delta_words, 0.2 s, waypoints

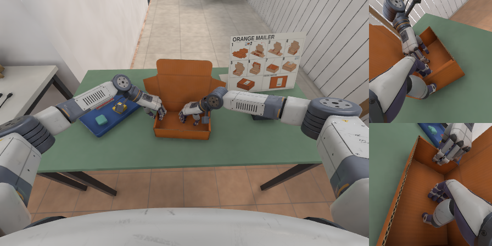R 26 607 439, 0 100 1, -94 0 35, 41, tips 15 20 124, 21 77 125, 4 77 125, -12 78 122, -28 81 109. L -130 573 443, 12 99 0, -99 12 6, 5, tips 15 -38 123, 23 -58 124, 6 -57 124, -10 -43 56, -22 -42 51. Base. Head 0 55. Camera 1404, 0 81 58, 100 0 0

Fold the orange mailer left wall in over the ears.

R right 2 down 8 near 1 tipaway 0 open 4t501497501i500500500m500500500r500500500l500499500 L down 15 tipaway 0 close 5t501485495i499506498m500507497r500500500l500500500 B500500500
